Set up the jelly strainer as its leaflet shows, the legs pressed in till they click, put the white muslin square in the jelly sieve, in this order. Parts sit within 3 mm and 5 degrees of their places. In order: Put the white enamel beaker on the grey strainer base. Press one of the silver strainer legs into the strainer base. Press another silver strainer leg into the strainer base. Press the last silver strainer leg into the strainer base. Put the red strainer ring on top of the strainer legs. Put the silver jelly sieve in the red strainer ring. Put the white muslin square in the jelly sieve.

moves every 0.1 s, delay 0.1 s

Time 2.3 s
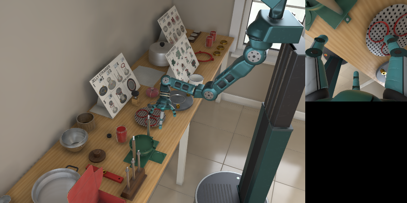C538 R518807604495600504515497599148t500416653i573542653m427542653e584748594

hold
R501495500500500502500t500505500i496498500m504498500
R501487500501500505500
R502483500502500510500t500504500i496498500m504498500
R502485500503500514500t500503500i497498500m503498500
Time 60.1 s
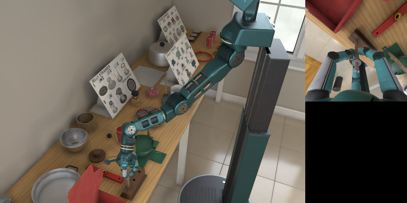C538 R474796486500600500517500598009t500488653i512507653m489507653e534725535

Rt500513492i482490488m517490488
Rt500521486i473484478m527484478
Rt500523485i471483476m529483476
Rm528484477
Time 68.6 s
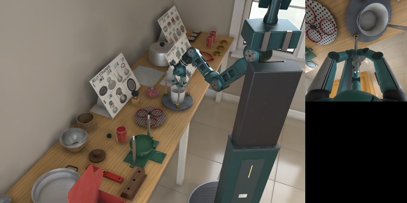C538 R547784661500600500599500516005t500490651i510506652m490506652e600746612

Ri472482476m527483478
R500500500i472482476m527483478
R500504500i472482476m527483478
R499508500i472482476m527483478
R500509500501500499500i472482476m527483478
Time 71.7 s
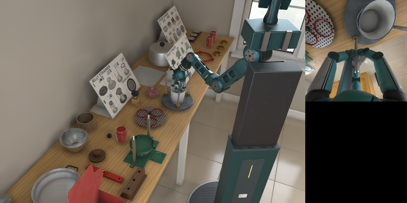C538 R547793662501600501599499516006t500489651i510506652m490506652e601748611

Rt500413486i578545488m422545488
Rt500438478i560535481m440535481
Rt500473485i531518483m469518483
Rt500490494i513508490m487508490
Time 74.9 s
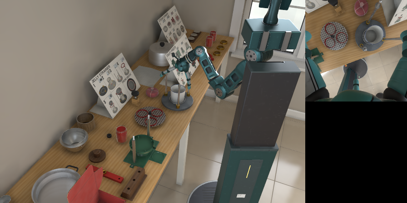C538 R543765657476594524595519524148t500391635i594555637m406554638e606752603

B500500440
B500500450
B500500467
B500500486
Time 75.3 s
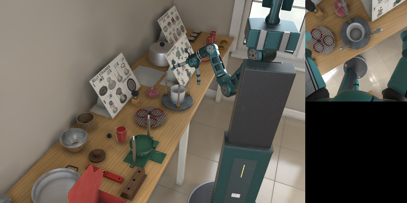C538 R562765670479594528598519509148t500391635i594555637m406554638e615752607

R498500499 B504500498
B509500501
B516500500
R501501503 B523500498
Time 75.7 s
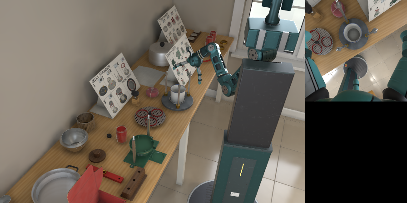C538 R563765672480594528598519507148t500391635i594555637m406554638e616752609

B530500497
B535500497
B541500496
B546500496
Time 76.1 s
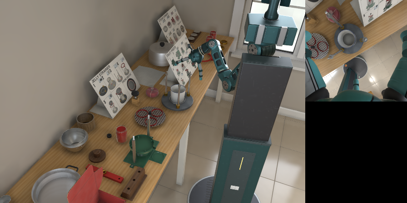C538 R567765686480594528598519507148t500391635i594555637m406554638e619752620

B552500495
B556500495
B561500494
B565499494
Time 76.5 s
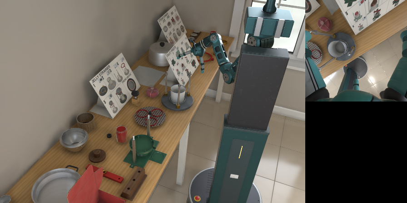C538 R573765708480594528598519505148t500391635i594555637m406554638e624752641

B568499494
B570500495
B573500496
B575499494
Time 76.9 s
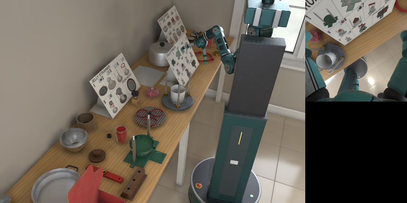C538 R581765737481594529598519504148t500391635i594555637m406554638e631752668

B576499493
B576499494
B576500495
B575500495
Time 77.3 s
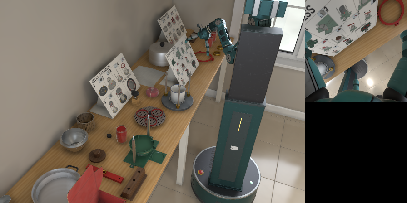C538 R591765769481594529598519502148t500391635i594555637m406554638e639752699

B575500494
B573499493
B570499493
B567499495
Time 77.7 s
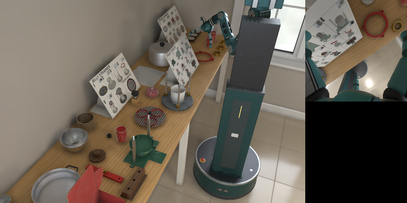C538 R601765801482594529598519500148t500391635i594555637m406554638e648752730

B564500496
B561500496
B556500495
B551500495
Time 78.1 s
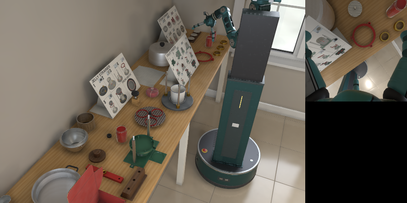C538 R610765827482594529598519499148t500391635i594555637m406554638e656752756

B546500496
B540500497
B534500497
B528500498
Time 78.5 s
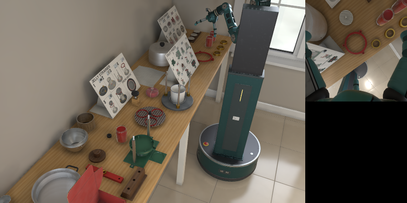C538 R617765845483594530598519498148t500391635i594555637m406554638e662752775

B522500498
B516500498
B509500499
hold
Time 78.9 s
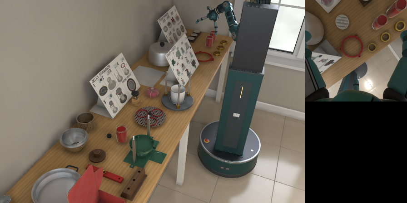C538 R620765854483594530598519497148t500391635i594555637m406554638e666752785

hold
R497509496499503500500
R496521495497506500500
R495534495497508501500
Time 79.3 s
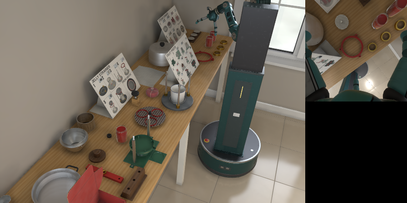C538 R619768853484594529598519494148t500391635i594555637m406554638e666752785

R494542494498509502500
R493547492498510502500
R493548491497511502500
R493548492494511501500
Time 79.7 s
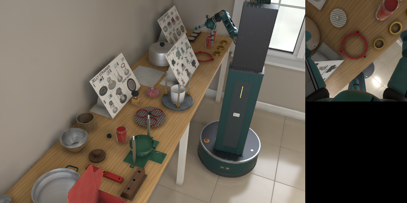C538 R616785850486595527596520480148t500391635i594555637m406554638e667756776

R493546494492510500500
R493541496490509497500
R493534497488507495500
R493529498487506494500
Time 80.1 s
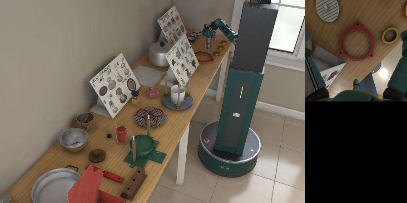C538 R614804847491598516592514464148t500391635i594555637m406554638e667757773

R495526499488505494500
R497521500491503495500
R498515499495502497500
R499509499
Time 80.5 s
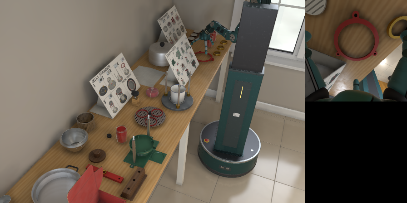C538 R612814846500600501591500457148t500391635i594555637m406554638e661753781

R500505500
hold
hold
hold
hold
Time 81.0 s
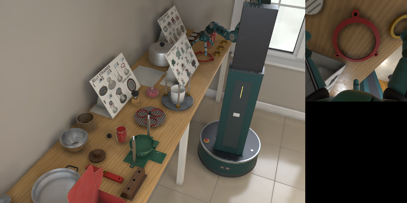C538 R612816846500600500590500457148t500391635i594555637m406554638e660753781

hold
R501500500
hold
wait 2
R500508500500499500500
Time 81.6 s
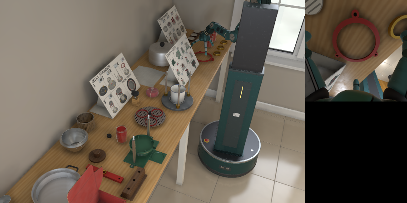C538 R612816846500600500590500457148t500391635i594555637m406554638e661753781

R500518499500498500500t500503502i498499501m502499501
R501524499500498500500t500504503i496498503m504498503
R501526500500498500500t500502502i498499501m501499501
R500527500
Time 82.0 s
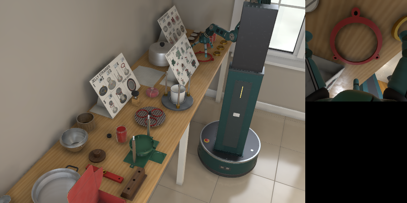C538 R612822846501600500591500459148t500394637i593553639m408553639e660752782

R500526500t500502502i498499501m502499501
R500521500500500501500t500502501i498499502m502499501
R500515500t500508505i489494507m510494507
R500508500t500503502i497498501m503499501
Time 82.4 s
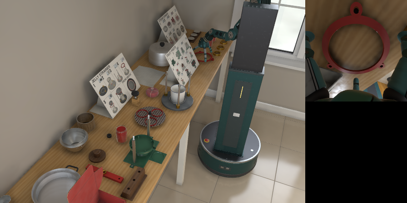C538 R612834846500600500592500460148t500396639i590552640m410552640e658750787

Rt500508504i492495504m509495504
Rt500499500i503502498m498501498
hold
Rt500498500i501500500
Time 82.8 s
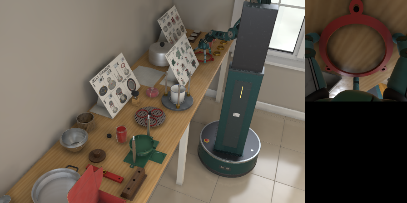C538 R612835846500600500592500460148t500401643i585549643m415549643e658750787

Rt500506504i494496505
Rt500502501i496497503
Rt500506503i493496504m508496505
Rt500512505i484491507m518490509
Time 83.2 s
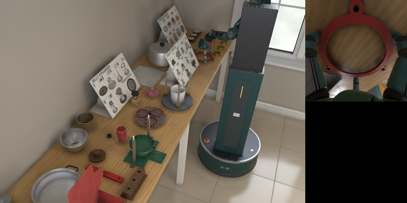C538 R612835846500600500592500460148t500403645i583548645m413550642e658750787

Rt500521508i473484509m528484511
Rt500520507i473484508m527484509
hold
R500499499
R500490499
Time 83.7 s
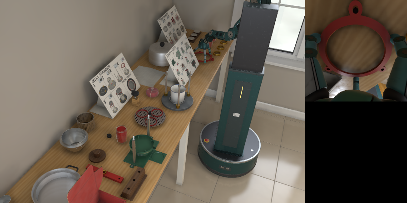C538 R612835846500600500592500460148t500406646i579546647m418547645e658750787

R500478501501500500500
R499466504505500503500
R499460504508500506500
R499458505512501508500
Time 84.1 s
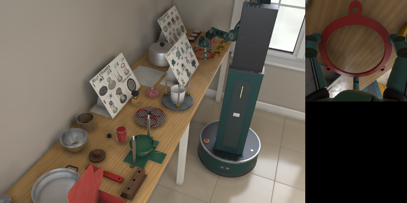C538 R612827847498600503592503460148t500406646i579546647m418547645e660752782

R498458507514501509500
R495454507513500508500
R492448506510499507500
R491445504507499505500
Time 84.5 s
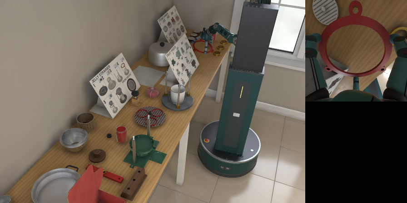C538 R611808850486597521590521462148t500406646i579546647m418547645e666757773

R491444503504498503500
R490443503503498502500
R489443503
R489444503501499501500
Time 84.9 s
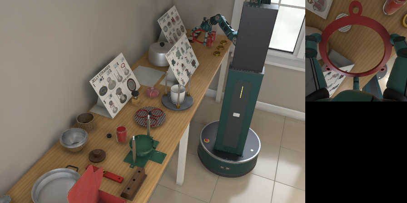C538 R607785851480594528589529466148t500406646i579546647m418547645e665756774

R488444503501498501500
R489447502500498500500
R490450502500498500500
R492462502
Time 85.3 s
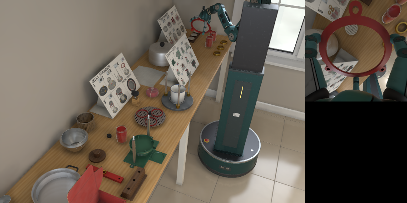C538 R602762852479593529590530468148t500406646i579546647m418547645e658751784

R494474502
R497487501
Ri475484508m526484509
hold
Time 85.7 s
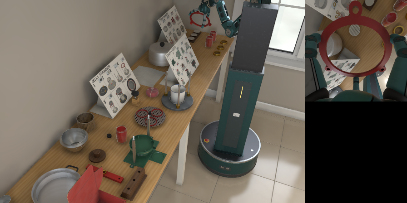C538 R599750853478593529590531469148t500406646i579546647m418547645e653746790

Ri475484508m526484509
Ri475484508m526484509
Ri475484508m526484509 B497500500
Ri475484508m526484509 B491500500
R500499499i475484508m526484509 B484500501
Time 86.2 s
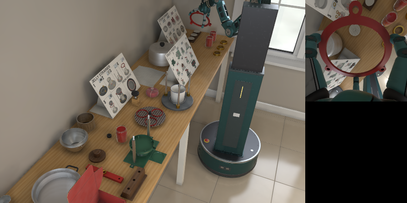C538 R599750852478593528590531469148t500406646i579546647m418547645e653746788

Ri475484508m526483509 B477500502
Ri475484508m526483509 B470500503
Ri475483508m526483509 B463500504
Ri475483508m526483509 B457500505
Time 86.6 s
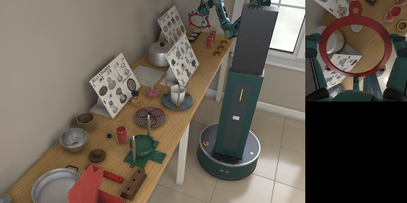C538 R595750842478593528590531469148t500406646i579546647m418547645e651746781

Ri475483508m526483509 B452500505
Ri475483508m526483509 B446500505
Ri475483508m526483509 B441500505
Ri475483508m526483509 B437500506
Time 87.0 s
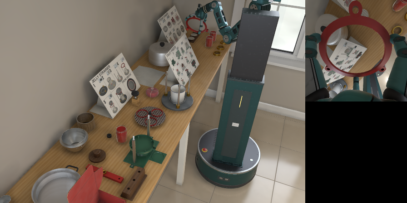C538 R587750818478593528591531471148t500406646i579546647m418547645e642746756

Ri475483508m526483509 B434499506
Ri475483508m525483509 B430499507
Ri475483508m525483509 B428499506
Ri475483508m525483509 B426500505
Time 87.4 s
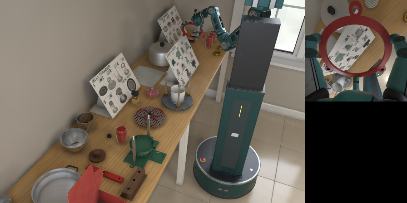C538 R578750792477593528591531472148t500406646i579546647m418547645e636746735

Ri475483508m525483509 B425500505
Ri475483508m525483509 B424500506
Ri475483508m525483509 B424499508
Ri475483508m525483509 B425499507
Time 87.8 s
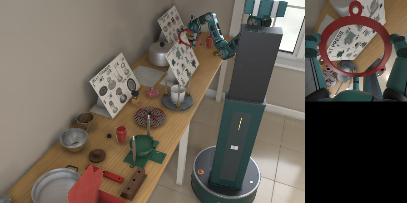C538 R568750760477593527592531474148t500406646i579546647m418547645e627746704

Ri475483508m525483509 B426499506
Ri475483508m525483509 B428500505
Ri475483508m525483509 B430500505
Ri475483508m525483509 B434500506
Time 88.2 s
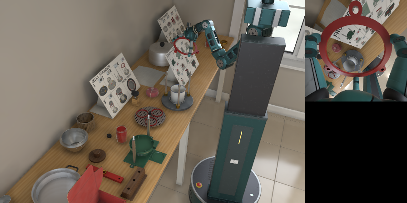C538 R559750729476593527592531476148t500406646i579546647m418547645e618746674

Ri475483508m525483509 B437499507
Ri475482508m525482509 B442499506
Ri475482508m525482509 B447500503
Ri475482508m525482509 B452500502
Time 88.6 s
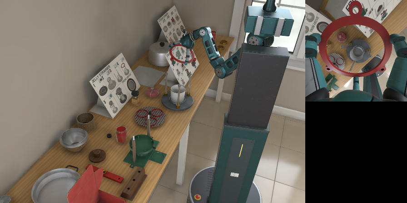C538 R551750699476593527593530477148t500406646i579546647m418547645e610746642

Ri475482508m525482509 B458500503
Ri475482508m525482509 B464500504
Ri475482508m525482509 B471500502
Ri475482508m525482509 B477500502
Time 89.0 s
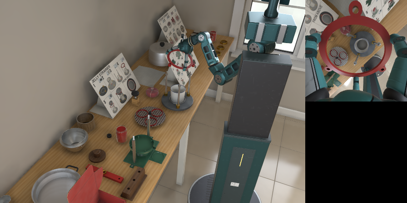C538 R547750685476593527593531478148t500406646i579546647m418547645e608746629

Ri475482508m525482509 B484500502
Ri475482508m525482509 B491500501
Ri475482508m525482509
Ri475482508m525482509
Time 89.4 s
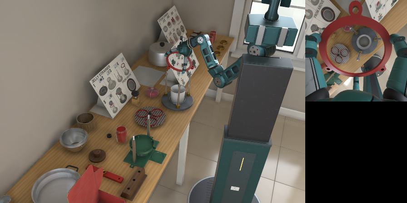C538 R545750679475593527593531478148t500406646i579546647m418547645e606746622

Ri475482508m525482509
Ri475482508m525482509
Ri475482508m525482509
Ri475482508m525482509
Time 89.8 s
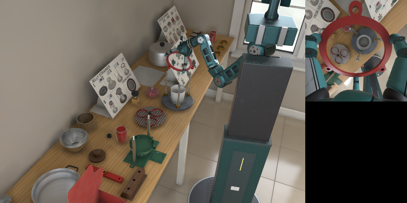C538 R546750680475593526593531478148t500406646i579546647m418547645e606746622

Ri475482508m525482509
Ri475482508m525482509
Ri475482508m525482509
Ri475481508m525482509
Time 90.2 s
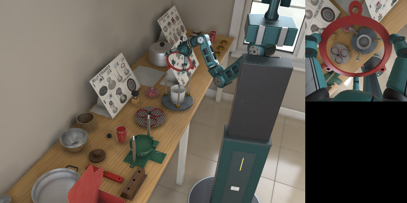C538 R546750679475593526593531478148t500406646i579546647m418547645e606746622

R500500500500499500500i475481508m525482509
R501504501500494498500i475481508m525481509
R501509503499488496500i475481508m525481509
R501513504500484495500i475481508m525481509
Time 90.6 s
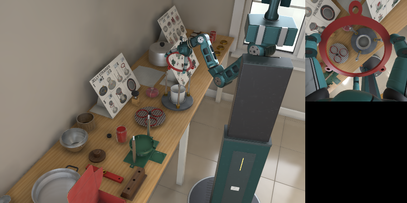C538 R546751680476594525594529484148t500406646i579546647m418547645e606746623

R502515505501483496500i475481508m525481509
R502516505501483496500i475481508m525481509
R501515504501483495500i475481508m525481509
R501515504500483493500i475481508m524481509
